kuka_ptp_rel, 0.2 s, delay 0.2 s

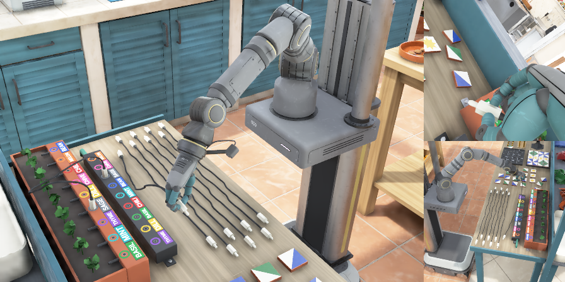R joints -43 43 -25 79 40 20 -28, 608 276 162, 13 5 -99, 90 42 13, 4, tips 15 26 91, 16 47 91, 6 38 53. Torso joints 574. Base. Camera 954 982 841, -44 -72 -54, -85 52 0

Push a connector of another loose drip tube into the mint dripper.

PTP_REL {A1 1.47, A2 3.52, A3 -1.32, A4 -5.70, A5 -3.32, A6 0.61, A7 -2.77}
GRIP(0.0)
SET_thumb({thumb_x 1.1, thumb_y 3.4, thumb_z -2.0})
SET_index({index_x 0.9, index_y -2.9, index_z -2.4})
